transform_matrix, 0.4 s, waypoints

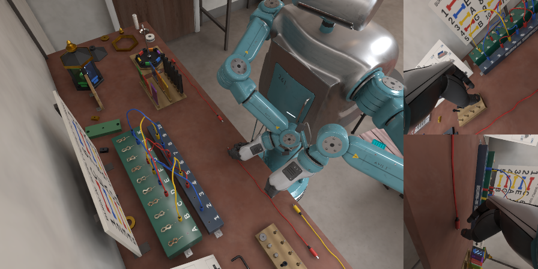R 397 28 39, 17 -74 -65, 98 20 2, 10, tips 16 29 124, 15 65 126, 6 44 75. L 434 266 184, -1 1 -100, -100 0 1, 10, tips 15 -29 125, 15 -64 125, 6 -43 75. Base. Camera 753 401 890, -28 -48 -83, -85 52 -2
right matrix: -0.117 0.979 0.169 0.397 0.635 0.204 -0.745 0.028 -0.763 0.020 -0.646 0.039; gripper: 0.010; thumb: 0.016 0.029 0.124; index: 0.015 0.065 0.126; middle: 0.006 0.044 0.075
left matrix: -0.004 -1.000 -0.008 0.434 -1.000 0.004 0.006 0.266 -0.006 0.008 -1.000 0.184; gripper: 0.010; thumb: 0.015 -0.029 0.125; index: 0.015 -0.064 0.125; middle: 0.006 -0.043 0.075
base: 0.000 0.000 0.000

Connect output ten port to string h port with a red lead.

right matrix: -0.106 0.978 0.177 0.397 0.638 0.203 -0.742 0.028 -0.762 0.035 -0.646 0.012; index: 0.016 0.065 0.126
left matrix: -0.003 -1.000 -0.009 0.434 -1.000 0.003 0.006 0.266 -0.006 0.009 -1.000 0.184; middle: 0.006 -0.044 0.075
